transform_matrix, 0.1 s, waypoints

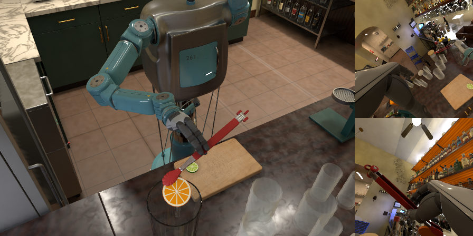R 688 -342 378, 92 15 -36, 39 -42 82, 12, tips 14 35 124, 24 61 125, 6 62 125. L 409 -26 641, 0 0 -100, -100 0 0, 96, tips 15 12 123, 21 -106 124, 4 -106 125. Camera 1087 -629 926, -65 35 -67, 47 88 0
right matrix: 0.028 0.388 0.921 0.688 0.894 -0.421 0.151 -0.342 0.447 0.820 -0.359 0.378; gripper: 0.012; thumb: 0.014 0.035 0.124; index: 0.024 0.061 0.125; middle: 0.006 0.062 0.125
left matrix: -0.001 -1.000 0.001 0.409 -1.000 0.001 0.000 -0.026 0.000 -0.001 -1.000 0.641; gripper: 0.096; thumb: 0.015 0.012 0.123; index: 0.021 -0.106 0.124; middle: 0.004 -0.106 0.125

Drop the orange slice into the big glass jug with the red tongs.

right matrix: 0.030 0.391 0.920 0.697 0.889 -0.431 0.155 -0.353 0.457 0.813 -0.360 0.375; gripper: 0.000; thumb: 0.015 0.048 0.119; index: 0.023 0.055 0.123; middle: 0.006 0.057 0.122
left matrix: -0.001 -1.000 0.000 0.408 -1.000 0.001 0.000 -0.026 0.000 0.000 -1.000 0.641
